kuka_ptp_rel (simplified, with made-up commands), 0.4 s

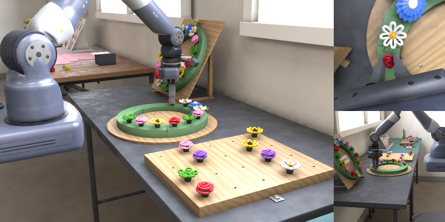R joints -18 52 80 0 48 48, 537 150 54, 0 0 -100, -50 -86 0, 21. Torso joints 482. Base. Camera -17 -1006 396, 40 87 -29, 91 -42 -2

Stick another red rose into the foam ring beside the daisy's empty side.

PTP_REL {A1 0.04, A2 0.00, A3 -0.12, A4 -0.03, A5 0.19, A6 -0.02}
GRIP(55.5)
